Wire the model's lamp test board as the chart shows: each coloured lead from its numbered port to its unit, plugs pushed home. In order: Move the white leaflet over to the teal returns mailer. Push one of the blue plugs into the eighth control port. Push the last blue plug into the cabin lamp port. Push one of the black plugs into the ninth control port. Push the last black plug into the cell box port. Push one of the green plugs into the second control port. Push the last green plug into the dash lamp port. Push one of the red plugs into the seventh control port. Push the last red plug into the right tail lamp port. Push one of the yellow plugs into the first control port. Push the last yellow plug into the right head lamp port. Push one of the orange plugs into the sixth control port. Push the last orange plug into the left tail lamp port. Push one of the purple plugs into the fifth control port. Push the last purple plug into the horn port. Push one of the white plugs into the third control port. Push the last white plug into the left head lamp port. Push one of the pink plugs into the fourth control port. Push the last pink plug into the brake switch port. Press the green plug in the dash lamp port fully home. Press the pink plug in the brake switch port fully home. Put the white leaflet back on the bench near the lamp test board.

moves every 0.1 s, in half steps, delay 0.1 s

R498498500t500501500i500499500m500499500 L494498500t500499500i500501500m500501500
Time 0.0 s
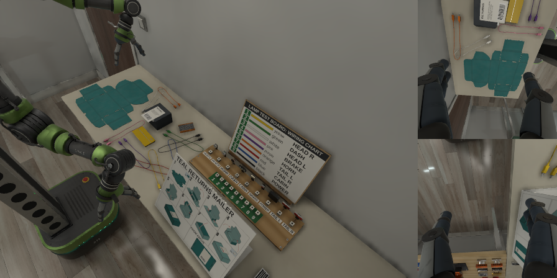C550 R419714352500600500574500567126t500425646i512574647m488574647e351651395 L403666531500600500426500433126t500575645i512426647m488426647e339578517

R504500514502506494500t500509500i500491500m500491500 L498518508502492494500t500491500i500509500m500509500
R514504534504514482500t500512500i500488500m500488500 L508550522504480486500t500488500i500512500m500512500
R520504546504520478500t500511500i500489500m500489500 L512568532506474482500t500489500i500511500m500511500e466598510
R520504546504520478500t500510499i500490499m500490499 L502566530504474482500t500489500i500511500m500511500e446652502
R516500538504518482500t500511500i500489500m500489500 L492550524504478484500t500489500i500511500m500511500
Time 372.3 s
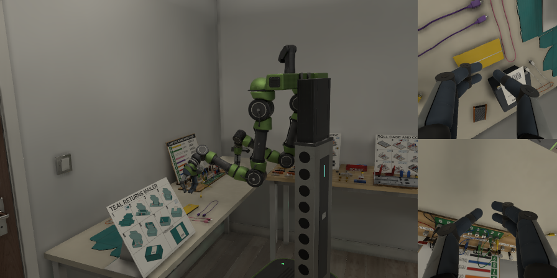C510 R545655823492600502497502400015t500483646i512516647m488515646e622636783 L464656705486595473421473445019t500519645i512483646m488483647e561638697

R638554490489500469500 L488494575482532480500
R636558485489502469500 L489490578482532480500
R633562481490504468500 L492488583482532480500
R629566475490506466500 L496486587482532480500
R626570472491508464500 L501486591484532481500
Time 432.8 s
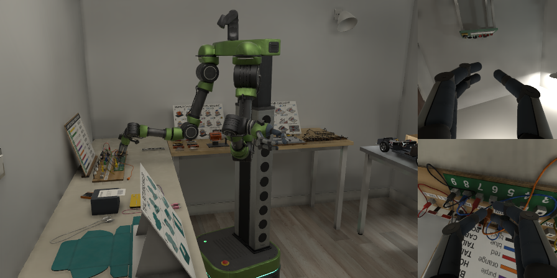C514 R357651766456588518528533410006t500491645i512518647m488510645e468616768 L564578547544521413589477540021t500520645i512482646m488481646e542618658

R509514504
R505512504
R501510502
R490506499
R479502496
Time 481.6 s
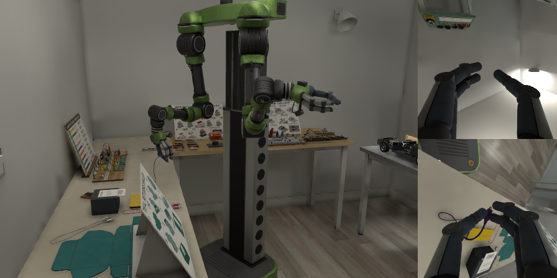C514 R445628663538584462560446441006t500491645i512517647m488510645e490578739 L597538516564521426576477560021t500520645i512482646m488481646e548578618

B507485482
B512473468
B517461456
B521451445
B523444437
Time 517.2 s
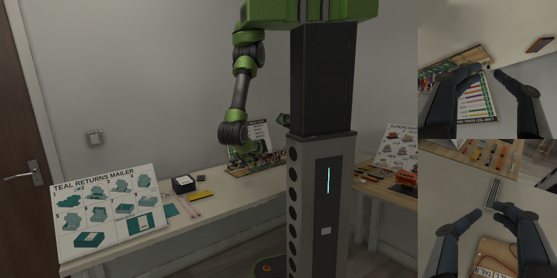C514 R669613639543568441432482429018t500482645i512517647m488518646e647551576 L532622568482572567403476499021t500520645i512482646m488481647e518549465

L501498498 B493514514
B487524524
B481533534
B475541543
B470549550
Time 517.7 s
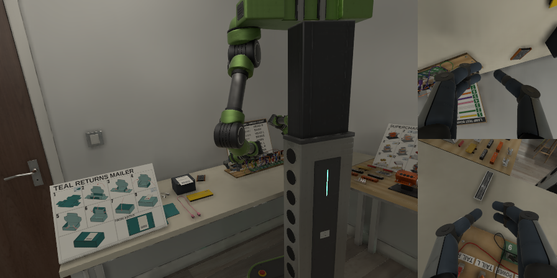C514 R649614636547568444437481424018t500482645i512517647m488518646e634551572 L519621555476572565403476492021t500520645i512482646m488481647e512549453

B467554556
B465558560
B463559563
B463560563
B463558562
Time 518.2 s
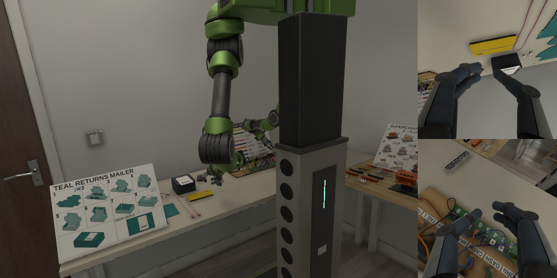C514 R596613618558568455454482413018t500482645i512517647m488518646e596551554 L485622512464572559407476472021t500520645i512482646m488481647e500549413

B465556559
B468552555
B473546548
B477538540
B483529531
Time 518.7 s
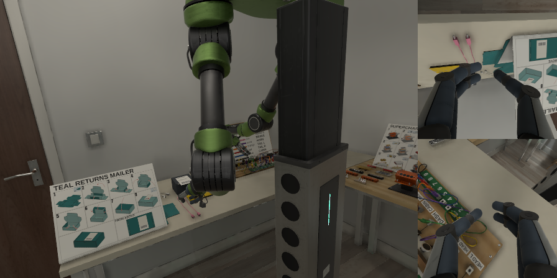C514 R550613592566568468472482406018t500482645i512517647m488518646e562551529 L462622466453572551414476455021t500520645i512482646m488481647e496549371

B488520521
B495510511
B501505506
B511506511
B520512520
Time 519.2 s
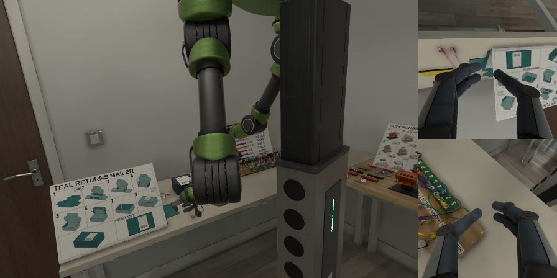C514 R538613584567568471478482404018t500482645i512517647m488518646e551551520 L457621453450572549417476450021t500520645i512482646m488481647e497549358

B530519530
B538526539
B545531548
R493500498 B550535554
B554538558
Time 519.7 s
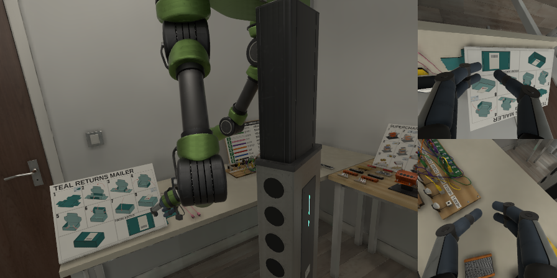C514 R497613586571568480490482402018t500482645i512517647m488518646e523551523 L434621446444572541424476439021t500520645i512482646m488481647e488549356

B557540561
B558540563
B558540562
B556538560
B552536556
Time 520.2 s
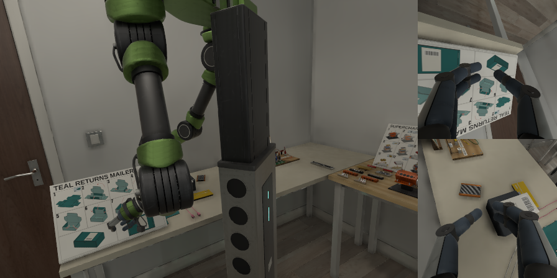C514 R430614578573568496512481402018t500482645i512517647m488518646e469551521 L398622427437572528439476424021t500520645i512482646m488481647e471549351

B546532550
B540527542
B532521534
B523515525
B514509515
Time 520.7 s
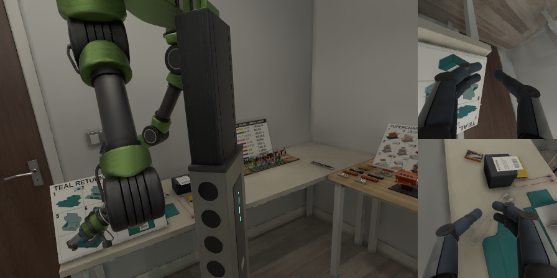C514 R383613561573568508527482405018t500482645i512517647m488518646e429551512 L376622408433572518451476416021t500520645i512482646m488481647e458549343

hold
hold
hold
hold
hold
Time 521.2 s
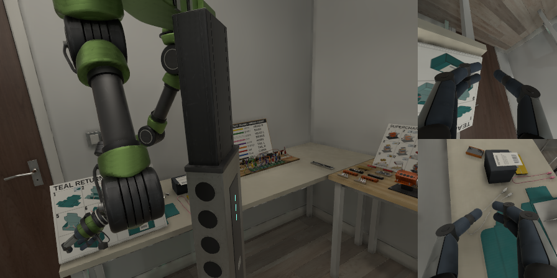C514 R380613560573568509528482406018t500482645i512517647m488518646e423551510 L375621406432572517453476415021t500520645i512482646m488481647e457549342

hold
hold
hold
hold
R541518496493510496500
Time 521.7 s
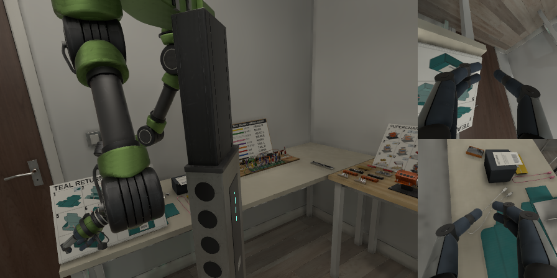C514 R379613560573568509528482406018t500482645i512517647m488518646e422551510 L374622406433572517453476415021t500520645i512482646m488481647e457549343

R576538490486522489500
R608554485481532485500
R620560481479536485500
R622560481480538487500
R625560480480538489500
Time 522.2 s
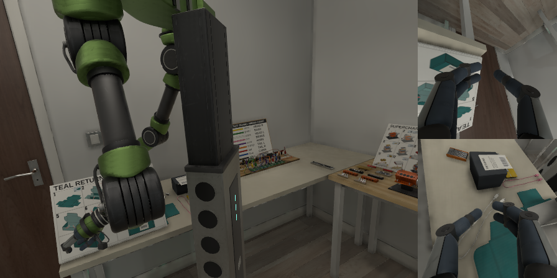C514 R395621557577563490511471405018t500482645i512517647m488518646e427553512 L374622406433572517453476415021t500520645i512482646m488481647e457549343

R625560480483538492500
R621560479485536498500
R595566474490528501500
R564570471
R532554476
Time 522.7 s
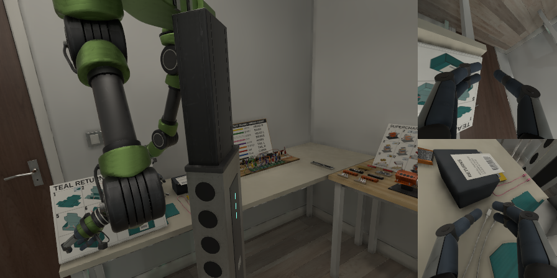C514 R417634553574558466488461409018t500482645i512517647m488518646e438557513 L374621406433572517453476415021t500520645i512482646m488481647e457549343

R514532485
hold
hold
hold
hold
R508516493
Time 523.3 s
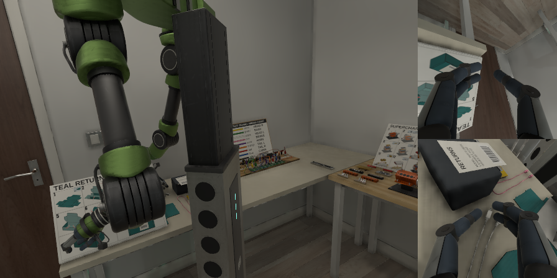C514 R420639550574557464487461409018t500482645i512517647m488518646e439558513 L374622406433572517453476415021t500520645i512482646m488481647e457549343

R513534488
R517542480
R517536480
R512528484
R507520489
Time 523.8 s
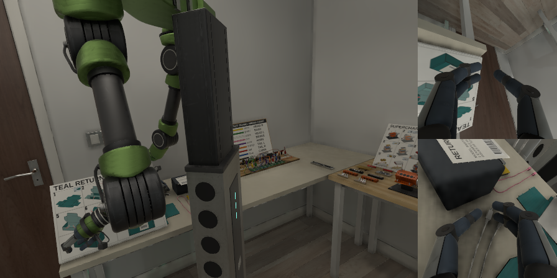C514 R422645548574557464487460409018t500482645i512517647m488518646e438558513 L374622406433572517453476415021t500520645i512482646m488481647e457549343

R502516493
R500512494
hold
R501508496500500500500t500498501
Rt500497501
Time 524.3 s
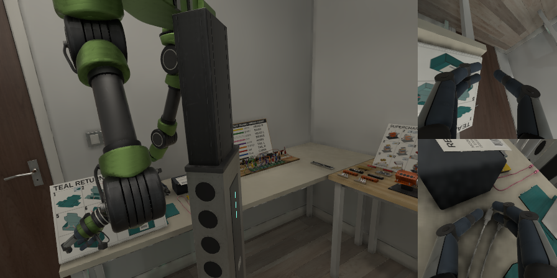C514 R422647547574557465487461409016t500484644i512517647m488518646e437557513 L374621406433572517453476415021t500520645i512482646m488481647e457549343

Rt500496502
Rt500495502
hold
Rt500498501m500490500
Rt500508501m500482494
Rt500518496m500482493
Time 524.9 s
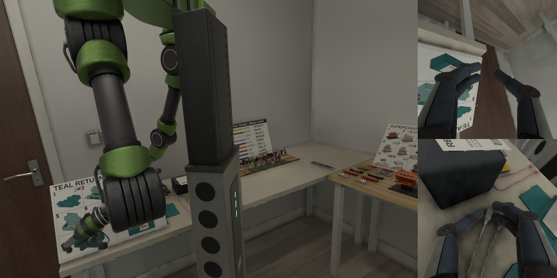C514 R422648547574557465487461409013t500485644i512517647m488514646e436557514 L374622406433572517453476415021t500520645i512482646m488481647e457549343

Rm500485492
Rm500481490
Rt500510496
hold
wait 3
R503486497
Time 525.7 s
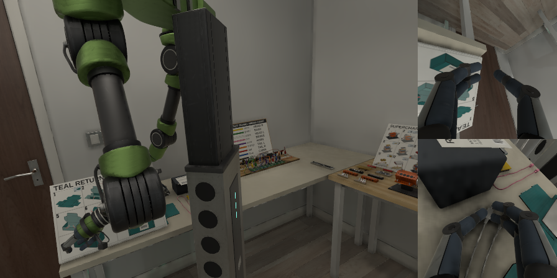C514 R422648547574557465487461409005t500492645i512517647m488511645e436557514 L374621406433572517453476415021t500520645i512482646m488481647e457549343

R504468499
R502440499
R502420499501502502500
R498432499503510510500
R496458499504522520500
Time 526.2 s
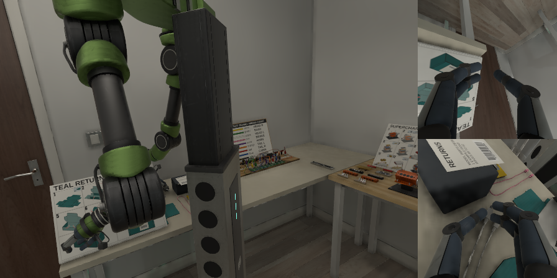C514 R422640547573558464487461409005t500491645i512517647m488511645e442559510 L374621406433572517453476415021t500520645i512482646m488481647e457549343

R490482501504530528500
R488492503505536532500
R487494504508538533500
R484492503507538531500
R484490503507540531500
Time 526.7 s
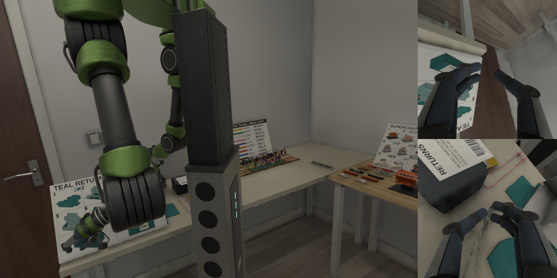C514 R419636547552572454475461411005t500491645i512517647m488511645e450562507 L374621406433572517453476415021t500520645i512482646m488481647e457549343

R484486503507540529500
R484484503506542527500
R482482503506542527500
R482480503505544525500
R482480503505544525500
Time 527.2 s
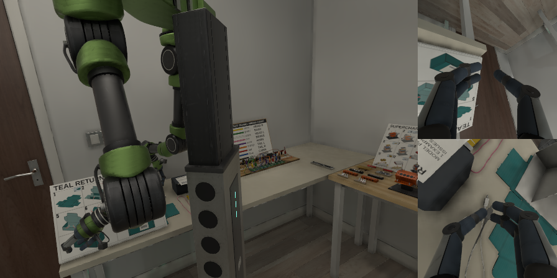C514 R415634547523581447460458419005t500491645i512517647m488511645e456563505 L374621406433572517453476415021t500520645i512482646m488481647e457549343

R481478506505544524500
R481476506504544522500
R481474506502546522500
R481472506502546520500
R483472507500546521500
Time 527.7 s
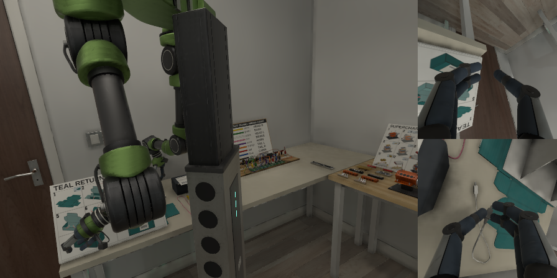C514 R410629548493584447444453432005t500491645i512517647m488511645e460564502 L374621406433572517453476415021t500520645i512482646m488481647e457549343

R482470510499548519500
R482468510499548519500
R482468510499548517500
R482468510497548518500
R483466511496548516500
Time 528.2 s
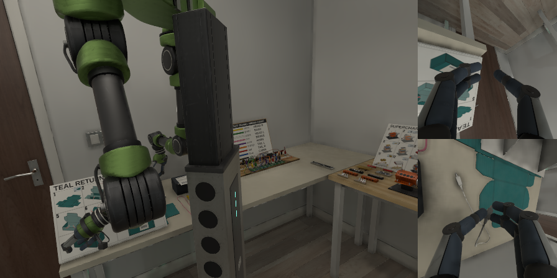C514 R406623550466582453431445453005t500491645i512517647m488511645e464564499 L374621406433572517453476415021t500520645i512482646m488481647e457549343

R483466511494548516500
R483464513494548514500
R483464513492548515500
R484462515492548515500
R486462515491548513500
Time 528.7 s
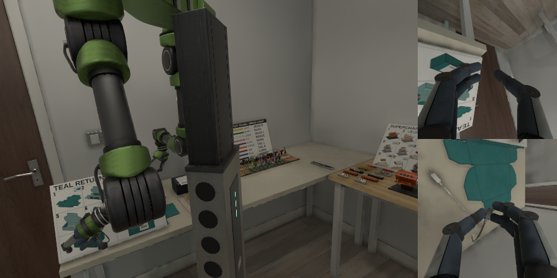C514 R401617553445576465426436479005t500491645i512517647m488511645e466565497 L374621406433572517453476415021t500520645i512482646m488481647e457549343

R486462515489548514500
R487460514489548512500
R486460517487546512500
R488458516487546512500
R488458516485546513500
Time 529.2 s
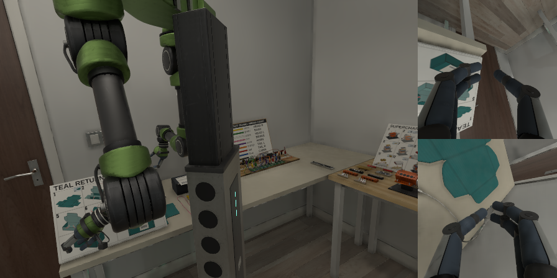C514 R398609556430568481430429507005t500491645i512517647m488511645e468565494 L374621406433572517453476415021t500520645i512482646m488481647e457549343

R488456516484546511500
R488456516483546511500
R488454516483546511500
R490454515481546512500
R490450515481546512500
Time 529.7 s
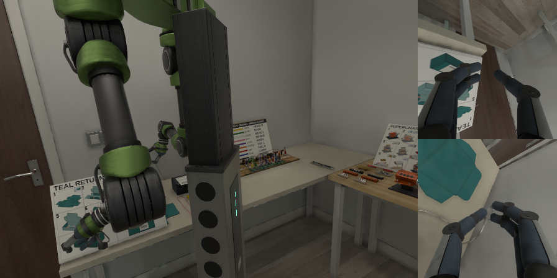C514 R395600560421562497442427536005t500491645i512517647m488511645e469565493 L374621406433572517453476415021t500520645i512482646m488481647e457549343

R488448516479544513500
R488446516477544513500
R488446516477542513500
R487442514474542512500
R489440514474542512500
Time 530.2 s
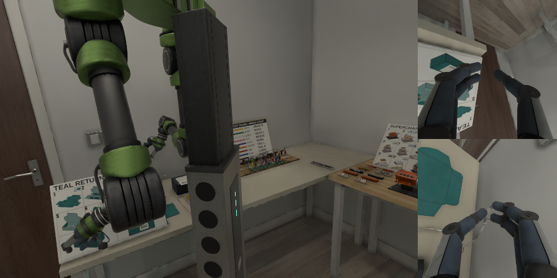C514 R392590564418556513462431561005t500491645i512517647m488511645e469565492 L374621406433572517453476415021t500520645i512482646m488481647e457549343

R487436512473540514500
R487432512471540515500
R485428513471538515500
R484424511469536515500
R484422511467536516500
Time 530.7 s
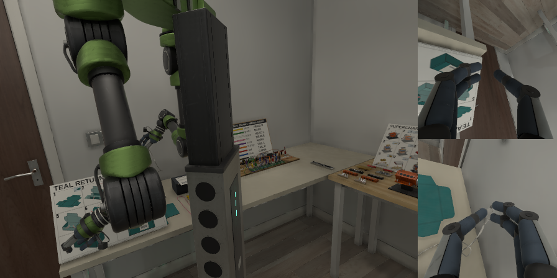C514 R390577566419553526488442581005t500491645i512517647m488511645e469565493 L374621406433572517453476415021t500520645i512482646m488481647e457549343

R486416508466534518500
R485412506465532517500
R485406505464530519500
R485402505463528517500
R485398505461528518500
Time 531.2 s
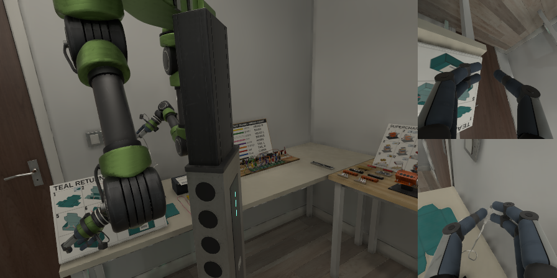C514 R386560568420551532513462592005t500491645i512517647m488511645e467565497 L374621406433572517453476415021t500520645i512482646m488481647e457549343

R487390504460524518500
R488386501458522519500
R492384500458520519500
R494384500459518516500
R498390501460514514500
